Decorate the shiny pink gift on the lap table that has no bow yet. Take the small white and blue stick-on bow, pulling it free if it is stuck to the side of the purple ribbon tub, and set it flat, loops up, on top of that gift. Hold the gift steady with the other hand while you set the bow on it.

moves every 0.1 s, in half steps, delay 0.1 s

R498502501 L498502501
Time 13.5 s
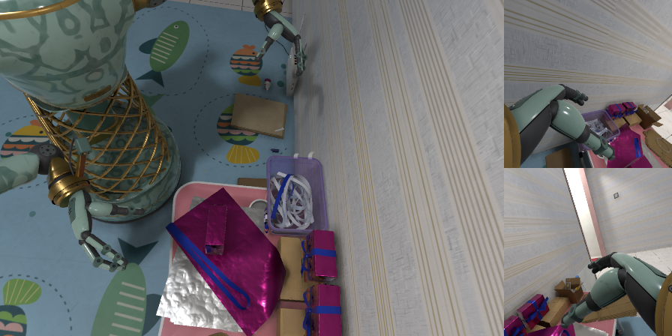C561 R464636288591538484491480402081t513490603i518589604m503590605e393604284 L531623384481547414402487514081t513510603i518411604m503411605e501555409

Lm500501500
Li498500500m500516499
Li496500500m500537488
Li496500500m501546468
Li497500500m502535463
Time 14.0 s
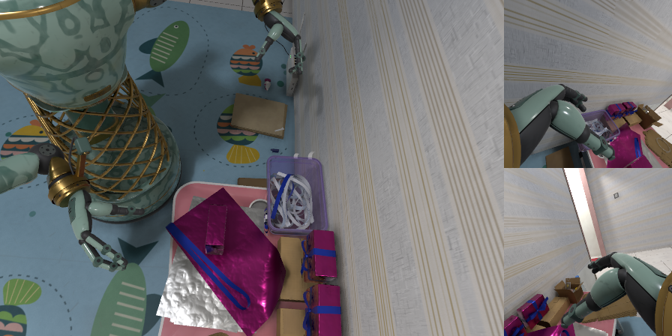C561 R464636288591538484491480402081t513490603i518589604m503590605e393604284 L531623384481547414402487514073t513510603i515411604m503439599e501555409

Lm501515474
hold
Lm500501494
hold
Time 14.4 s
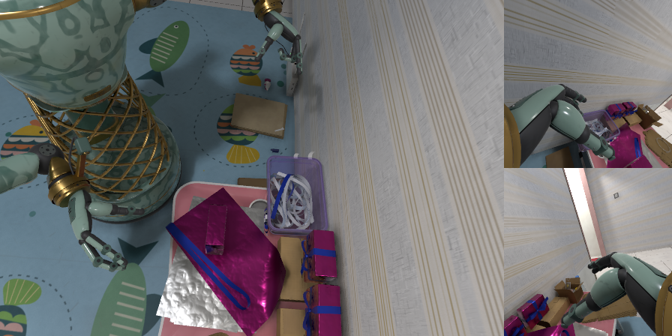C561 R464636288591538484491480402081t513490603i518589604m503590605e393604284 L531623384481547414402487514061t513510603i513411604m505463566e501555409

Rm500499500
Ri498500500m500484499
Ri496500500m500463488
Ri496500500m501453468
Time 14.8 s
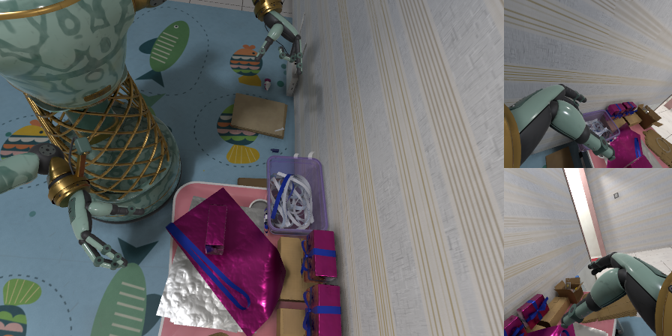C561 R464636288591538484491480402081t513490603i517589604m503579605e393604284 L531623384481547414402487514061t513511603i513411604m505464563e501555409

Ri497500500m502465463
Rm501485474
hold
Rm500499495
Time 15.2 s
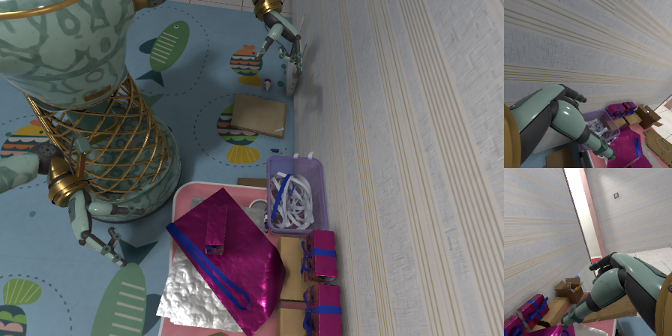C561 R464636288591538484491480402061t513490603i513589604m505537567e393604284 L531623384481547414402487514061t513511603i513411604m505464563e501555409

Rt500501500m500500496 Lt500499500
R500504500t500509501i500492501 L499504496500502496500t500495501i500504501
R501506502496498501500t500514501i500489501 L501508491503506490500t500493501e504502483
R503510501494494502500t500514501i500486501 L504514483507510485500t500494501i500507501e508506471
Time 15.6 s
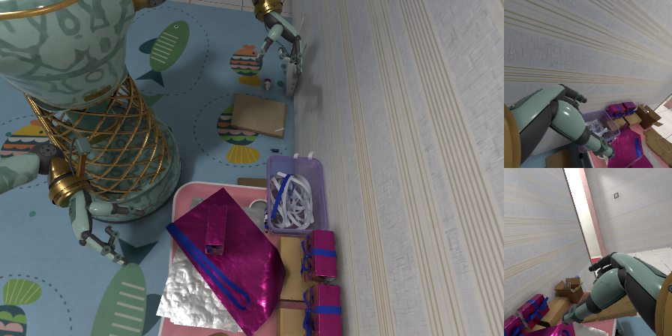C561 R465637288591538484491480403053t513495604i513583605m505537563e394604284 L531623383481548414402489516056t513507604i513414605m505464563e501555409

R504514500493494503500t500512500i500487500 L506518476511514479500t500493502i500507502m500500499e510508470
R505516502493494503500t500512500i500487500 L506520472512516476500t500484501i500516502m500500497
R508516503491492504500t500502500i500499500 L506524472513518472500t500495501i500505501m500500499
R508518505489490504500t501513499i501488499m500500498 L506526470512520470500t500489500i500511500m500500498
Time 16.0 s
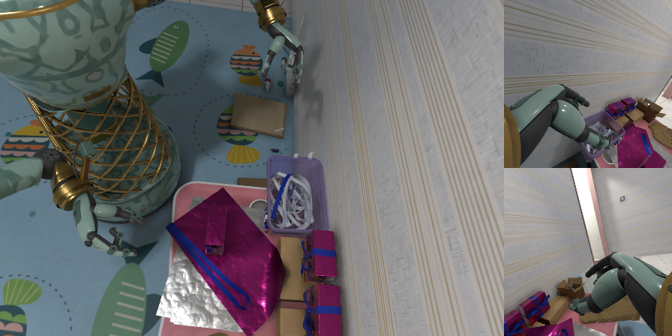C561 R466639289591540486496474404029t513510605i513567605m505537563e395605284 L533627378481558421403503526037t513495606i513426607m505464561e504558404

R508520505489490504500t500502500i500496500m500500499 L507526467513520472500t501482498i501518498m501500497
R510522505489488506500t500503500i500496500 L506526466513518472500t500508498i500491498m500500501e507508489
R512522504488488507500t500509499i500491499 L505526464512518470500e507510491
R510524505485488506500t501522495i502478494m500500498 L505526462511520468500
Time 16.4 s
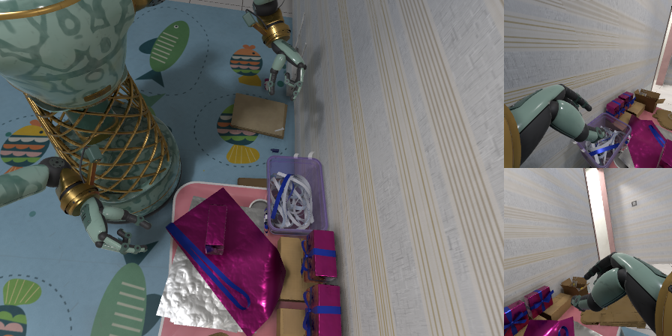C561 R469643290590542490506466406022t513515605i513562605m505537562e397606285 L535633371484569430411521541031t513491605i513430606m505464560e507561402

R510524505485488506500t499499500i499502500m500500501 L504526460511520468500
R510522505488488507500 L501526459509518469500t500503500
R511522502488490507500t499488502 L501528459509518469500
R512524504487488505500 L499530458509518469500
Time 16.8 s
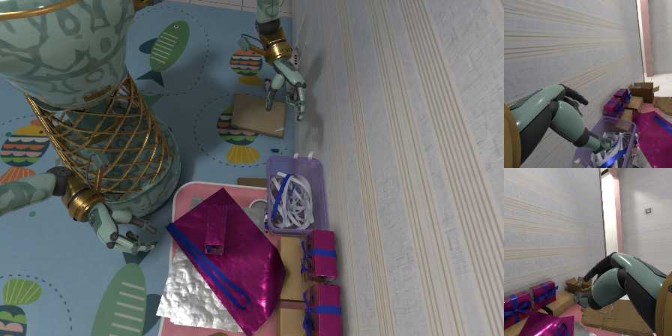C561 R471648291589546493515456411017t512519604i513560605m505537562e399607285 L536639362491578437425536555048t513502604i513419605m505464562e509565398

R510524505487488505500 L498530456509516469500
R510522505488488507500 L497530454507516467500
R510522505488488507500 L496530455507516467500
R510522505487488505500 L495532453509514467500
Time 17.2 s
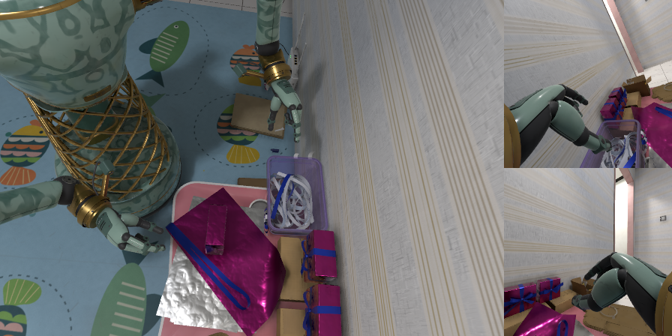C561 R474653292587549496525449418021t512516604i513562605m505537563e402608286 L537646353503582443443548566048t513502604i513419605m505464562e511571391

R510522505485490506500 L492534452509512467500
R512522504485490506500 L490534450508512465500
R512524504488488507500 L490534450510512464500
R510524505488488507500 L487534449511510466500
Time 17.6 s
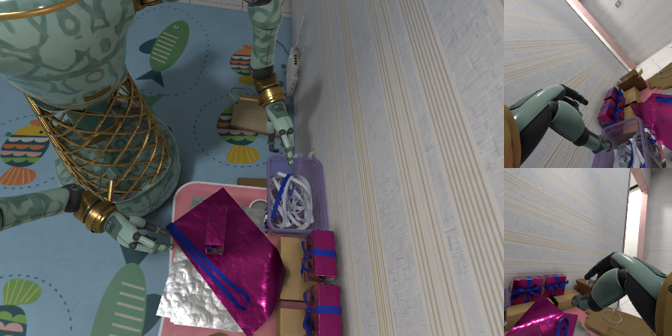C561 R477658293585552498534442426021t512516604i513562605m505537563e406610287 L536653342519583448463556575048t513502604i513419605m505464562e512578382

R510522505487488505500 L485534448511508466500
R513522506487488505500 L483536449512508465500
R513522506486488508500 L482536451512506465500
R512522504486488508500 L480538454515504466500
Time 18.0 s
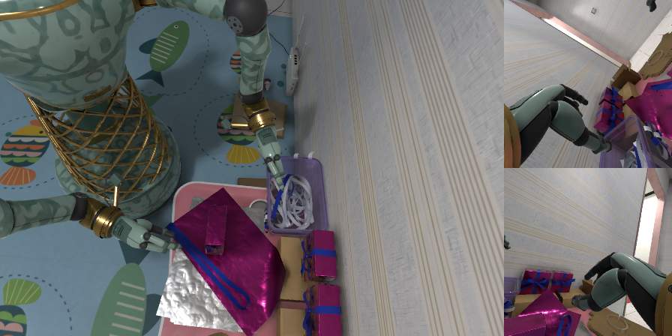C561 R480663294583556501543437436021t512516604i513562605m505537563e409611288 L533660331538580453483555581048t513502604i513419605m505464562e508585372

R510522505487490505500 L479538457518502468500
R511522507487490505500 L478538459520500469500
R513522506488488507500 L478538464524498472500
R512522504488488507500 L479540472529498476500
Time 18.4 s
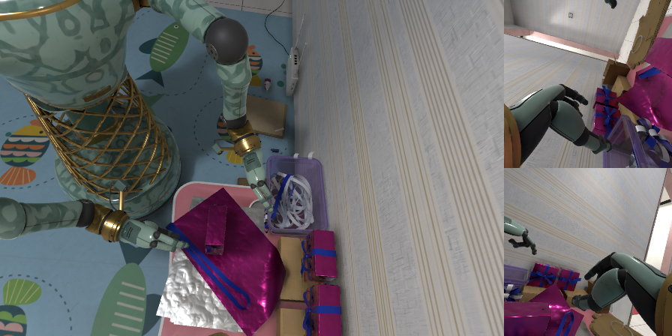C561 R482667295580560501551433447021t512516604i513562605m505537563e412613290 L530669321556575464496546589048t513502604i513419605m505464562e501593362

R510520505487490505500 L479540478531498480500
R508518503489492504500 L480540486532498483500
R508516503491492504500 L482540492534500487500e481510488
R508514503491492505500 L484538497533502492500e497504499
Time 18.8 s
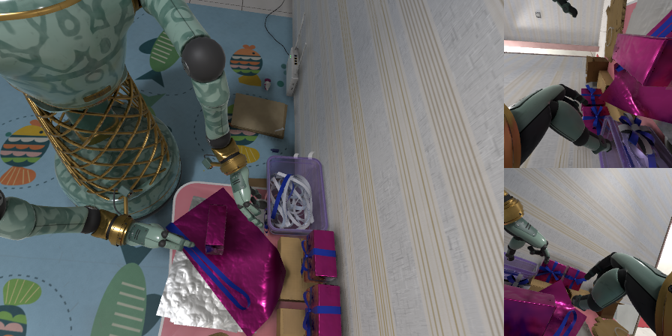C561 R484671296578563502558431457021t512516604i513562605m505537563e415614292 L526677318567572483500524597048t513502604i513419605m505464562e491597354

R508512503493494505500 L486536503531502497500e503500503
R505510502494496502500 L489528504525502499500e497500499
R503508503496496501500 L493520503517502500500
R503506501 L494512502509502501500
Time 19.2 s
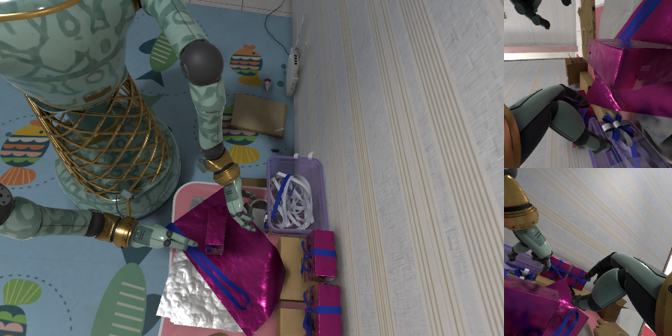C561 R486674296576565502561430463021t512516604i513562605m505537563e417615293 L523684318569573497501503600048t513502604i513419605m505464562e491599354

L499506503
hold
L501502502500500500500
hold
L506506500
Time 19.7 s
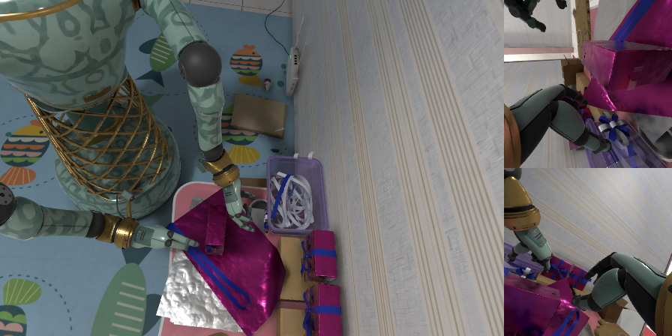C561 R486674296576565503562430463021t512516604i513562605m505537563e417616293 L523685319569573499502500600048t513502604i513419605m505464562e490599354

L517516500
L526526501
L532530501499498498500
L530528501
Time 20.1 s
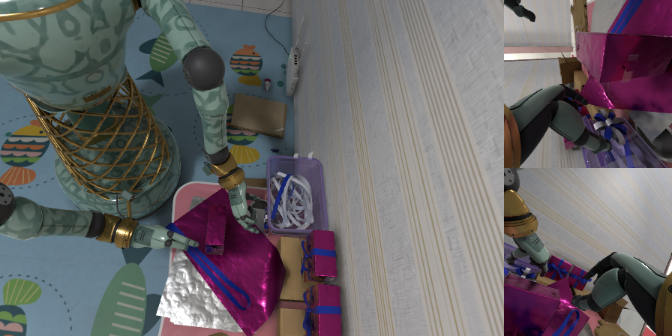C561 R486674296576565503562430463021t512516604i513562605m505537563e417616293 L527689318569573499502500600048t513502604i513419605m505464562e491603355

L526522501
L522518500
L517516500
L511512500
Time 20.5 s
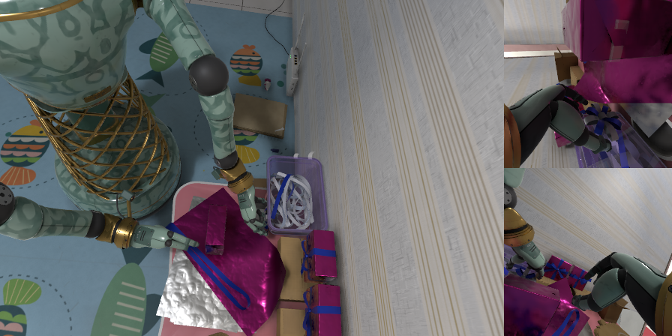C561 R486674296576565502562430463021t512516604i513562605m505537563e417616293 L533693318569572499501500600048t513502604i513419605m505464562e493609357

hold
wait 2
Lt500499500i500502500
Lt500495500i500506500
Lt500495500i500506500
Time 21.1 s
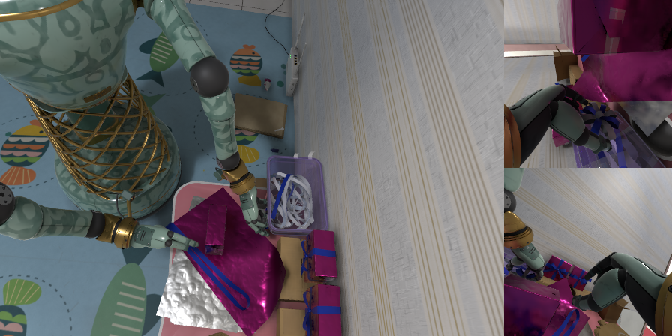C561 R486674296576565502562430463021t512516604i513562605m505537563e417616293 L533694318569572499501500600047t513502604i513420605m505464562e494611358

Lt500495500i500506500
Lt500495500i500506500
Lt500495500i500506500
Li500506500
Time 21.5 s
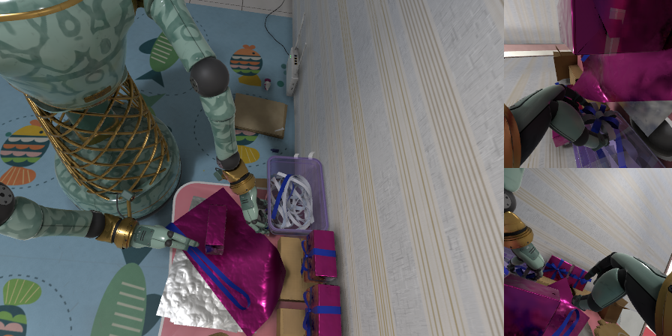C561 R486674296576565503562430463021t512516604i513562605m505537563e417616293 L533694318569572499501500600037t513495604i513428605m505464562e494611358

Lt500496500i500502500
Lt500498500i500503500
Lt500496500i500505500m500500498
Lm500500497
Lt500495500i500506500
Li500506500m500500497
Lt500495500
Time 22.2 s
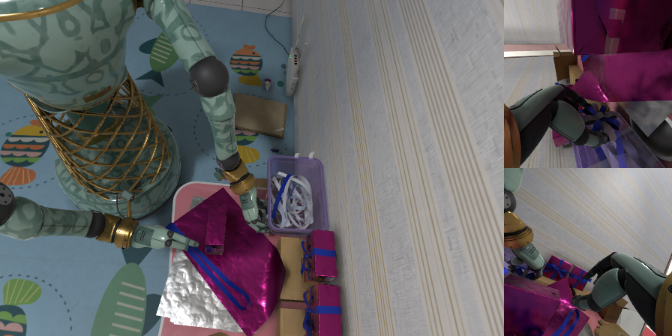C561 R486674296576565503562430463021t512516604i513562605m505537563e417616293 L533694318569572499501500600033t513493604i513432605m505464559e494611358

hold
hold
hold
hold
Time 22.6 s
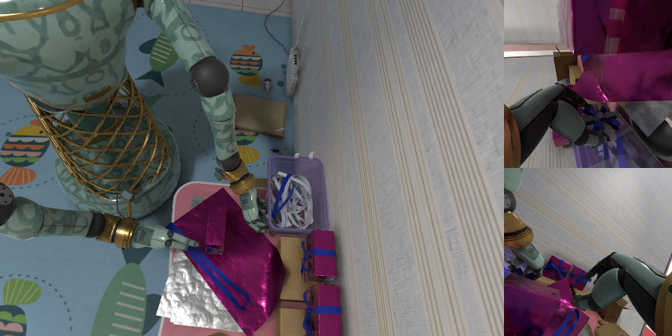C561 R486674296576565503562430463021t512516604i513562605m505537563e417616293 L533694318569572499501500600031t513492605i513433605m505463557e494611358

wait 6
Lt500494500i500505500m500499499
hold
hold
hold
L496500501
L492500501
L487500501
L485500501
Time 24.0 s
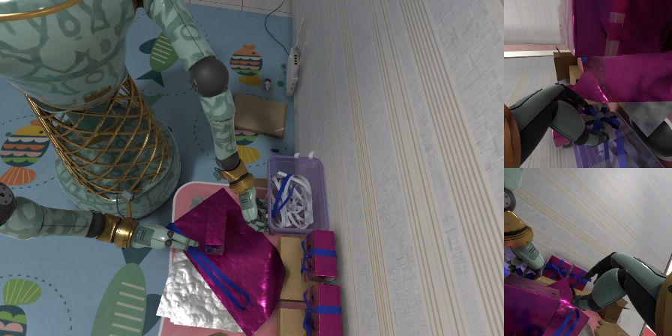C561 R486674296576565503562430463021t512516604i513562605m505537563e417616293 L533694318569572499501500600031t513492605i513433606m505463556e493611358

L483492500
L481484501
L481474501
L481466501
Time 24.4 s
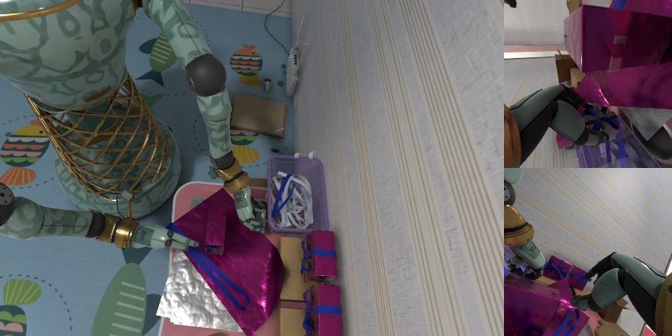C561 R486674296576565503562430463021t512516604i513562605m505537563e417616293 L529692318569572499501500600031t513491605i513433606m505463556e492608356

L483466500
L487470501
L494484502
L498496501
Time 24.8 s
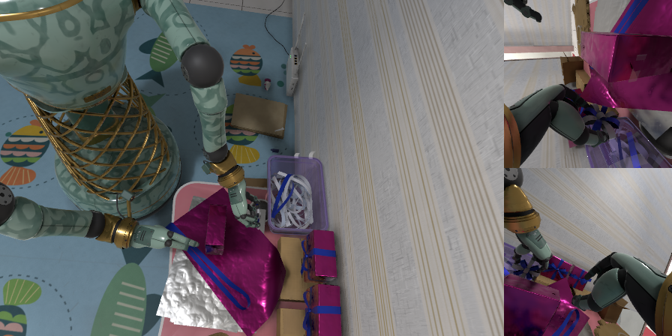C561 R486674296576565503561430463021t512516604i513562605m505537563e417616293 L526685318569572499501500600031t513491605i513434606m505463556e491600354

hold
hold
L496490501491496505500
L492480501483490511500
L487470501473486519500
